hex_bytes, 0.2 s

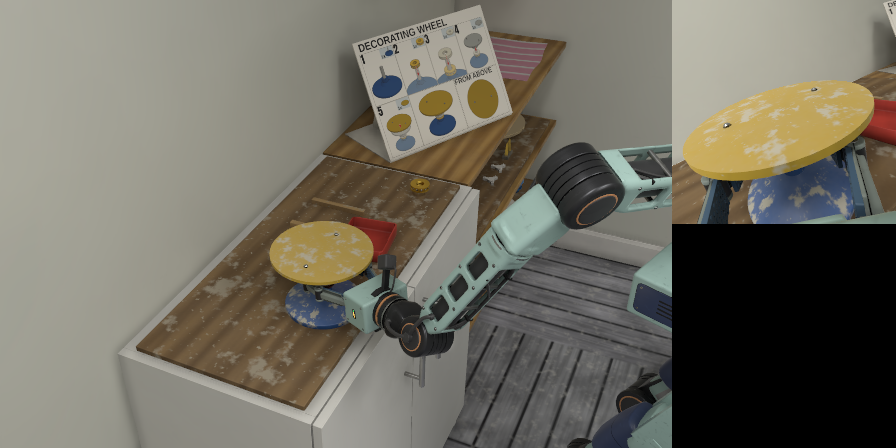R -53 917 1199, -59 12 80, 81 -1 59, 80. Camera 1018, -2 56 83, 100 4 0

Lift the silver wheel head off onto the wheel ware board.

8087F882080A80C7FCB65
